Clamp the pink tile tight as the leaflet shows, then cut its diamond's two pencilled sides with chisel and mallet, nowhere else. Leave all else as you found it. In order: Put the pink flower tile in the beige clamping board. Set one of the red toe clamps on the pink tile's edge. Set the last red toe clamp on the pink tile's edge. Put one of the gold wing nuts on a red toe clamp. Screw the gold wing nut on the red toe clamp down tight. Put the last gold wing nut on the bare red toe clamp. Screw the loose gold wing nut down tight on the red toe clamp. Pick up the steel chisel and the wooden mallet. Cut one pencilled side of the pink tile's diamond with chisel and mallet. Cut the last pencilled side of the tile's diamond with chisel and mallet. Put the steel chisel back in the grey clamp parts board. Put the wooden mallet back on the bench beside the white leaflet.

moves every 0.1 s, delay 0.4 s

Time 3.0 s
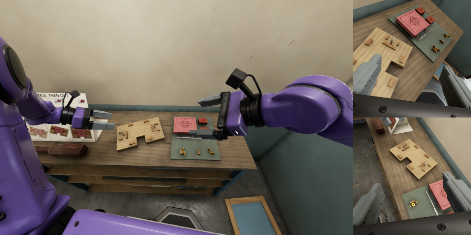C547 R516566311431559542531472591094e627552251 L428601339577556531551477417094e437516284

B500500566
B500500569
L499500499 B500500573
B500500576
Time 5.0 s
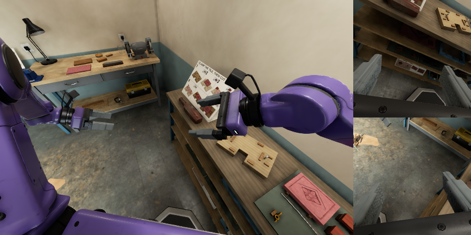C547 R515566311432559542531472591094e626552251 L428601338577556531551476417094e437515284

B500500567
B500500562
L501500500 B500500558
B500500553
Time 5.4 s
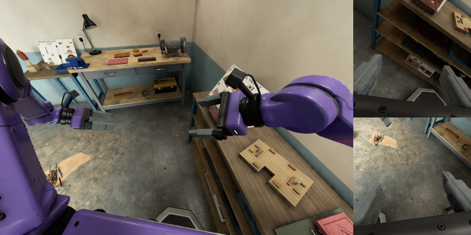C547 R515566311432559542531472591094e626552251 L428601338577555531551476417094e437515284

B500500548
R501500500 B500500543
B500500538
B500500532
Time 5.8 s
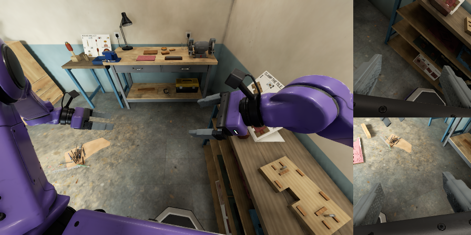C547 R515566311432559542531472591094e627552251 L428601338577555531551476417094e437515284

L501500500 B500500526
B500500520
B500500515
R502500499 L501500501 B500500508
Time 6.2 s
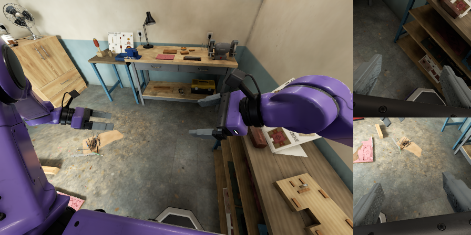C547 R516566311432559542531472591094e627552251 L428601338577555531551477417094e437516284

hold
hold
L501499500
hold
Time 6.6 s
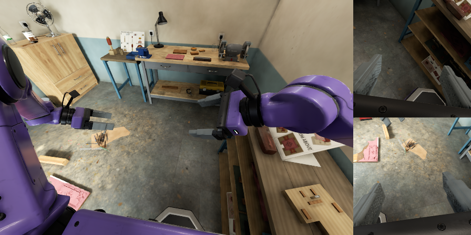C547 R516566311432559542531472591094e627552251 L428601339577555531551477417094e437516284

hold
hold
L500500500
L501502501
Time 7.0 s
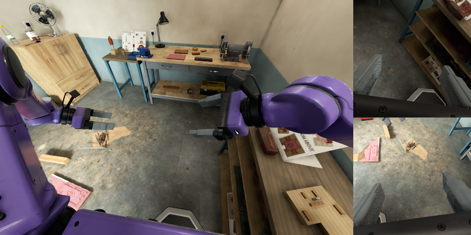C547 R516566310431559542531472591094e627552251 L428601339577556531551477417094e437516284

L503505502499499499500e495501501
L505510504499498498500e489501501
L507515505498498497500e483502501
L511520507497497496500e478504501
L515525509497497496500e473506501
